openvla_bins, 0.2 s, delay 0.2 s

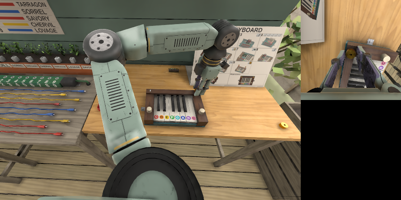R 228 -54 569, 0 62 78, 15 77 -62, 33. Base. Camera 496, 0 -62 -78

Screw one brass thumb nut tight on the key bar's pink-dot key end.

128 128 128 129 71 56 71 128 128 128
